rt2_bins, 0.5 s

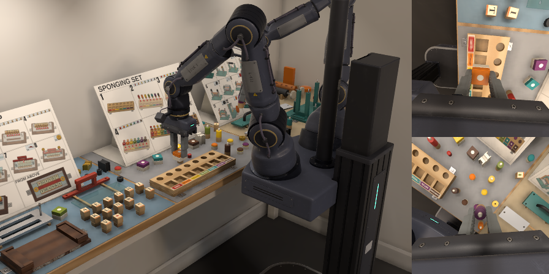R 349 -43 199, 19 17 -97, 67 -75 0, 20. L 299 338 123, 0 0 -100, 100 0 0, 31. Base. Camera -778 1435 840, 61 -69 -40, -75 -66 1

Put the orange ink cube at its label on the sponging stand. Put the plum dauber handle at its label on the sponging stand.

0 128 224 120 127 129 197 255 128 128 128 128 128 128 255 128 128 128
